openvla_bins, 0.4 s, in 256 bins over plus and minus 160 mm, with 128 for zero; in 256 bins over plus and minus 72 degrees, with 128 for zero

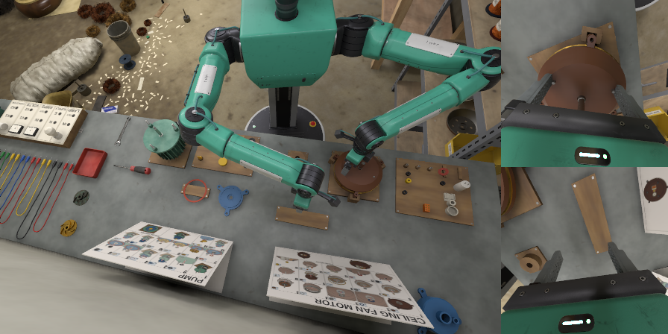R 189 115 883, 12 38 92, -38 87 -31, 80. L 405 -20 968, 13 39 91, 67 -71 21, 109. Base. Camera 1810, -12 -38 -92

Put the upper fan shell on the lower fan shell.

128 128 128 128 128 128 186 128 130 132 128 128 128 255 128 128 128
